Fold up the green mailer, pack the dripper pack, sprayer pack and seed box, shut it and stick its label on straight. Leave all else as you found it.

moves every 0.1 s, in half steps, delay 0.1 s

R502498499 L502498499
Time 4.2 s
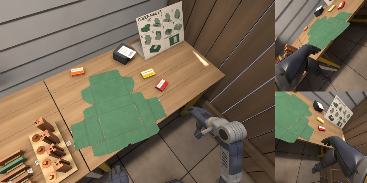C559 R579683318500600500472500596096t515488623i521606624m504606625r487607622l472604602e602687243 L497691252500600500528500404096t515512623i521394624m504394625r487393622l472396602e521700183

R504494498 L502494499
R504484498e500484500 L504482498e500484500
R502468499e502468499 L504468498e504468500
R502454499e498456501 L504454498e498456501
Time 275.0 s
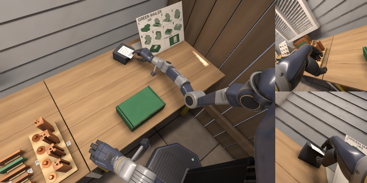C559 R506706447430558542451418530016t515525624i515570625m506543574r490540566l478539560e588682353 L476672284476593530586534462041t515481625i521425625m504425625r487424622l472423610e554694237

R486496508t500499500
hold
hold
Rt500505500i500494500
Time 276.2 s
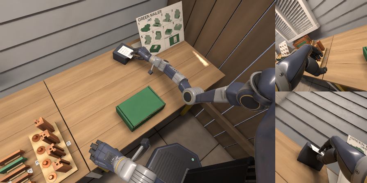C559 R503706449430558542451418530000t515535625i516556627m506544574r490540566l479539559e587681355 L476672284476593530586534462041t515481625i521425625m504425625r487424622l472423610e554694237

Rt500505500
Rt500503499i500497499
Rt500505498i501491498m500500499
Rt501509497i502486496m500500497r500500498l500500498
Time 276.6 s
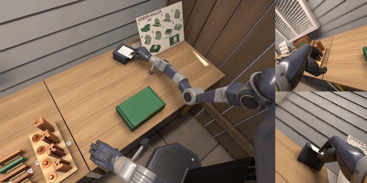C559 R503706449430558543451418530000t515537625i516555626m506544574r490540566l479539559e587681355 L476672284476593530586534462041t515481625i521425625m504425625r487424622l472423610e554694237

Rt501512496i503485495r500500497
Rm500500497r500500497l501500497
Rm500500497r500500497
R501504497m500500497r500500497l501501498
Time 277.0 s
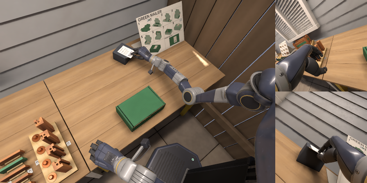C559 R503705449430557543451418530000t516539624i518553626m506544570r490540562l479539556e587681355 L476672284476593530586534462041t515481625i521425625m504425625r487424622l472423610e554694237

Rm500500497r500500497l500500498
Rm500500497r500500497l500500498
Rm500500497l500500498
Rm500500497r500501498l500501498
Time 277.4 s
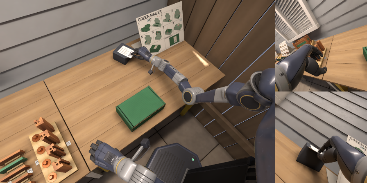C559 R503705449430557543451418530000t516539624i518553626m506544566r491540559l479539554e587681355 L476672284476593530586534462041t515481625i521425625m504425625r487424622l472423610e554694237

hold
Rm500501498r499501498l500501498
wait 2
Rm500500499r500502499l500501499
R501502497
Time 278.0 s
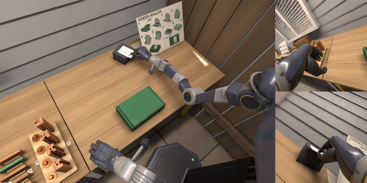C559 R503705449430557543451418530000t516539624i518553626m506545564r490541557l478541551e587681355 L476672284476593530586534462041t515481625i521425625m504425625r487424622l472423610e554694237

R499494498
R497482499
R496474500
R497470499
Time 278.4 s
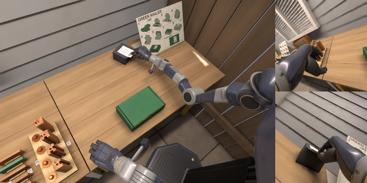C559 R503703449430558543451418530000t516540624i518552626m506545563r490543556l478542551e587681355 L476672284476593530586534462041t515481625i521425625m504425625r487424622l472423610e553694237

R497460499502500504500
R497452499503500505500
R498444501504500507500
R500444500504500507500t502508497
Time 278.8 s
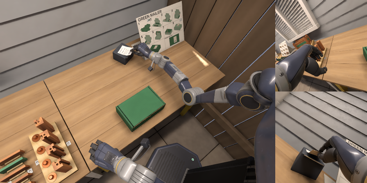C559 R502694449429555543453417529000t515541624i518551626m506545563r490543556l478542551e587681355 L476672284476593530586534462041t515481625i521425625m504425625r487424622l472423610e554694237

R502436499503500505500
R507428496503500505500
R511430494
R511440492
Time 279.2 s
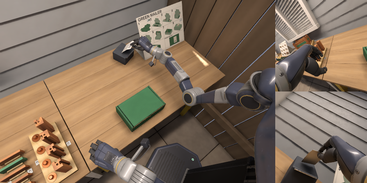C559 R502680449427551544456414527000t516541623i518551626m506545563r490543556l478542551e588682354 L476672284476593530586534462041t515481625i521425625m504425625r487424622l472423610e554694237

R508462493
hold
hold
hold
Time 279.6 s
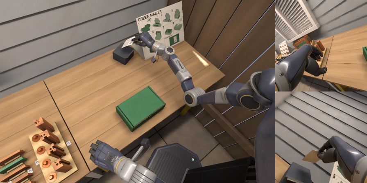C559 R503673449427551544456414527000t516541623i518551626m506545563r490543556l478542551e589682354 L476672284476593530586534462041t515481625i521425625m504425625r487424622l472423610e554694237

hold
Rt503508498i501488495
R504498498 L503498496
hold
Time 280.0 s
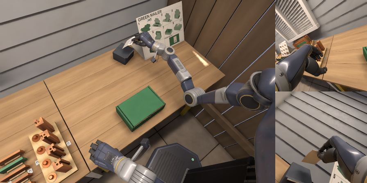C559 R503673449427551544456414527000t516540624i518550625m506545563r490543556l478542551e589682354 L476672284476593530586534462041t515481625i521425625m504425625r487424622l472423610e554694237

hold
hold
R508498461493504492500 L509498525498518496500t500495500i500505500m500505500r500505500l500504500
R516496425485508485500 L517498552495536496500
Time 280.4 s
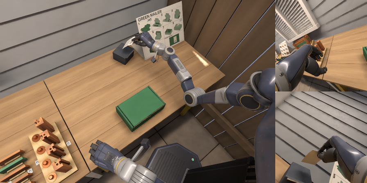C559 R504674448427552544456415528000t516540624i518551625m506545563r490543556l478542551e591684352 L477672284477593530586533461041t515481625i521425625m504425625r487425622l472423610e552694238

R519492410484510484500 L517498561495542496500t500495500i500505500m500505500r500505500l500504500
R519492410484510484500 L518498563496542493500t500495500i500505500m500505500r500505500l500505500
R520494412482512485500 L518498566496542493500t500495500i500505500m500505500r500505500l500505500
R521496404479512482500 L519500572494546494500t500495500i500505500m500506500r500505500l500505500
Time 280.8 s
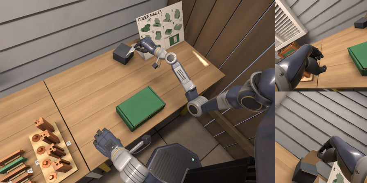C559 R508673428438566542448425541000t516540624i518551625m506545563r490543556l478542551e596690338 L481672298491595531570528435027t515475625i521432626m504432626r487432622l472429610e541691242

R523498396478514480500 L523500579493552492500t500495500i500506500m500506500r500505500l500506500
R527498392481516483500 L524498581493554492500t500495500i500505500m500506500r500505500l500506500
R529498391486516487500 L524498581494552494500t500495500i500506500m500506500r500505500l500506500
R529502391497516499500 L524498582496552493500t500495500i500506500m500506500r500505500l500506500
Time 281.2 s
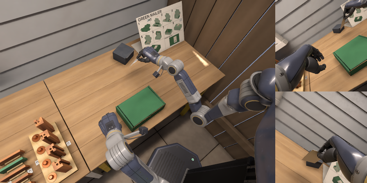C559 R513673405451578538445438556000t516540624i518551625m506545563r490543556l478542551e602693327 L486672316508596526541520411014t515468625i521439626m504439626r487438622l472437610e529685249

R528504389508518511500 L524498582495552491500t500495500i500506500m500506500r500505500l500506500
R528504389514516517500 L522498577495548491500t500495500i500506500m500506500r500505500l500506500
R525504391515516519500t504508497i501489495 L520498571496544493500t500495500i500506500m500505500r500505500l500506500
R525506391515516519500 L514498547498530496500t500494500r500505500
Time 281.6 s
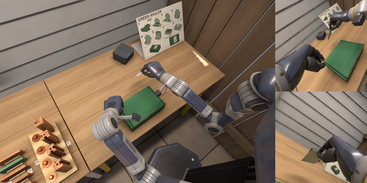C559 R519673382450571550459430558000t516540624i518551625m506545563r490543556l478542551e624695323 L492672333523596516505515401001t515463625i521446626m504447626r487444622l472444610e518675259

R525506388517516518500 L507498517t500497499i500503499m500502499r500504500
R526504385518518520500 Lt500494498i500504498m501502499
R525504384516518521500 Lt500492497i500505498m501502499
R521504404514514517500 Lt500495499i500503499
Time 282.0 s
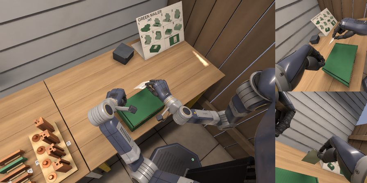C559 R524673358447555565478418552000t516540624i517551625m506545563r490543556l478542551e630694327 L493672337525596513496514401000t515459624i521449626m504450625r487449622l472447610e517674260

R516504437510510510500 Lm500501500
R509504466505506504500 L500500500
hold
hold
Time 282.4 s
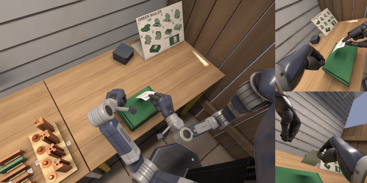C559 R527673346447546571488413548000t516540624i517551625m506545563r490543556l478542551e627694328 L493672337525596513497514401000t515458625i521448626m504450625r487449622l472447610e518674260

Lt500497499
hold
R502502499
R501504502
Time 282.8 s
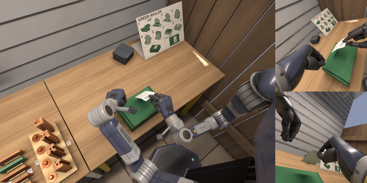C559 R527673346447547571487413548000t516540624i517551625m506545563r490543556l478542551e627694328 L493672337525596513497514401000t515459625i521448626m504450625r487449622l472447610e518674260

hold
hold
hold
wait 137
R495524507502498499500 L529528528
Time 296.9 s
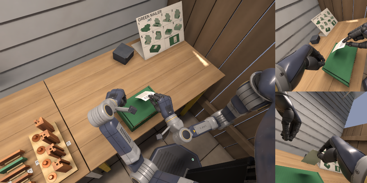C559 R527673347448547571487413548000t516540624i517551625m506545563r490543556l478542551e627694328 L493672337525596513497514401000t515459625i521448626m504450625r487449622l472447610e518674260

R488548516503496496500 L556556556
R490554519503496496500 L569568567
R494548515 L563562561
R501538502 L538538536
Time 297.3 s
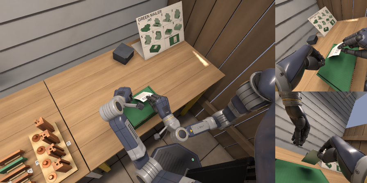C559 R524683350447547571484413546000t516540624i517551625m506545563r490543556l478542551e630694328 L504683348525596513497514401000t515459625i521448626m504450625r487449622l472447610e526679262

R507528492499498498500 L513512511
R510524485 L502500499
R511526483499500498500
R512526484
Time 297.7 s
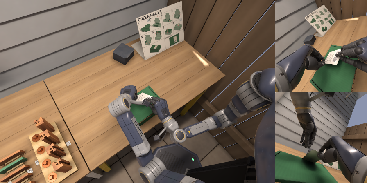C559 R526690348447548570483413546000t516540624i517551625m506545563r490543556l478542551e631694329 L507687352525596513497514401000t515459625i521448626m504450625r487449622l472447610e527679263

R513524486496500497500
R511526487495500496500
R510526490496500497500
R507524492496500497500
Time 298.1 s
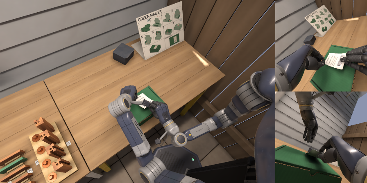C559 R528696346448550569482415548000t516540624i517551625m506545563r490543556l478542551e632694329 L507687352525596513497514401000t515459625i521448626m504450625r487449622l472447610e527679262

R505520493495500496500
R504510495
hold
hold
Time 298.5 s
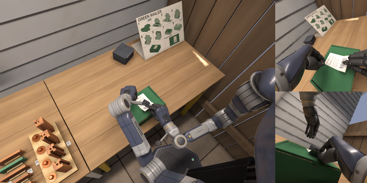C559 R529700345449553568480416550000t516540624i517551625m506545563r490543556l478542551e632693330 L507687352525596513497514401000t515459625i521448626m504450625r487449622l472447610e527679262

hold
hold
hold
R501498497
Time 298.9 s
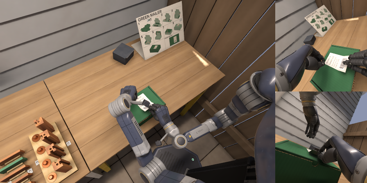C559 R529700345449553568480416550000t516540624i517551625m506545563r490543556l478542551e632693330 L507687352525596513497514401000t515459625i521448626m504450625r487449622l472447610e527679262

hold
hold
hold
hold
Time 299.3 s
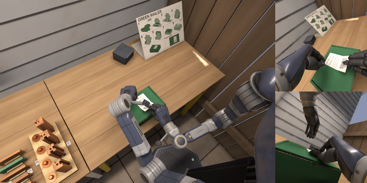C559 R529700344449553568480416550000t516540624i517551625m506545563r490543556l478542551e632694329 L507687352525596513497514401000t515459625i521448626m504450625r487449622l472447610e527679262

hold
hold
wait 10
R502498499
hold
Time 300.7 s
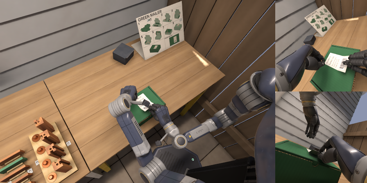C559 R529699344449553568480416550000t516540624i517551625m506545563r490543556l478542551e632694330 L507687352525596513497514401000t515459625i521448626m504450625r487449622l472447610e527679262

hold
hold
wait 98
Rt504511496i502485494l500500501 L521516509
Rt505523490i505474487m500500501r500500501 L538534520
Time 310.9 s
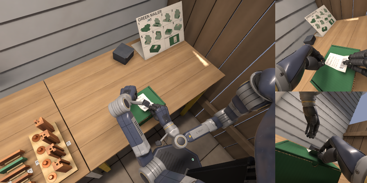C559 R529699344449553568480416550000t516540624i517551625m506545563r490543556l478542551e632694330 L507687352525596513497514401000t515459625i521448626m504450625r487449622l472447610e527680262

Rt506533482i507465477 L545542523
Ri508465477 L541540521
Rt507534481r500501499 L531534515
Rm500500499 L517530507
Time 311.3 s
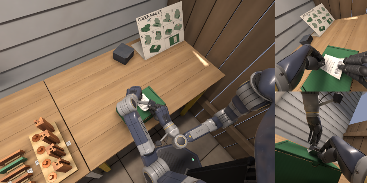C559 R529699345449553568480416551000t516541624i517549625m506545564r490543557l478542552e632694330 L516696357525596513497514401000t515459625i521448626m504450625r487449622l472447610e532683262

Rl501500499 L507528501
L504526498500502500500
L502520499
L502516499
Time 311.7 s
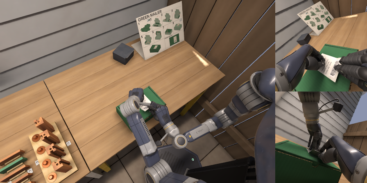C559 R529699344449553568480416550000t516541623i517549625m506545563r490543556l478542551e632693329 L518701357525596513496515401000t515459625i521448626m504451625r488450621l472447610e534684261

L501516497
hold
hold
hold
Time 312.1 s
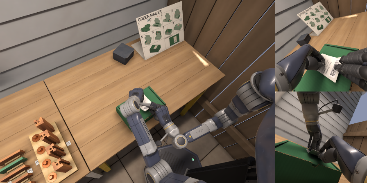C559 R529699344449553568480416550000t516541623i517549625m506545563r490543556l478542551e632693329 L518702358524596514496515401000t515459625i521448626m504452624r488451620l472447610e534684261

hold
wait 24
Rt505525488i505474486
Rt501508498i501492497
Rt500499500i500501500
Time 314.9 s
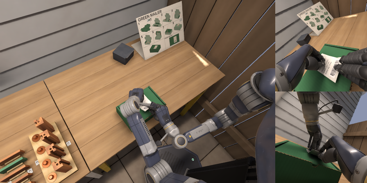C559 R529699344449553568480416550000t516541624i517550625m506545563r490543556l478542551e632694329 L518702358524596514496515401000t515459625i521448626m504452624r488451620l472447610e534684261

Rt500497500i500502500
Rt501496500i500503500
Rt500496500i499505500m500500501
Rt500489500i498512500m500500502r500500503l500499501
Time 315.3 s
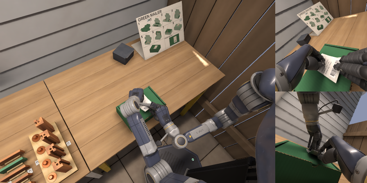C559 R529699344449553568480416550000t515537624i517553625m506545563r490543556l478542551e632694329 L518702358524596514496515401000t515459625i521448626m504452624r488451620l472447610e534684261

Rt500488500m500499507r500498506l500498505
Rt500488500i499508500m500499505r500496505l500499504
Rm500498505r500498505l501499506
Rm500499504r500501503
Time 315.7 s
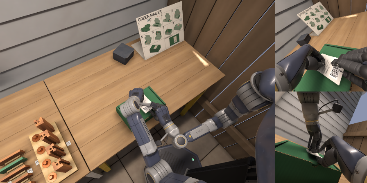C559 R529699345449553568480416550014t515524624i515564625m507543569r490540562l478540556e632694329 L518702358524596514496515401000t515459625i521449626m504452624r488451620l472447610e534684261

Rt501498501r500501503l500499504
Rm500500502r500500502
Rt501499501m500501502l500500501
R501500497t501496500i500504500r500499501
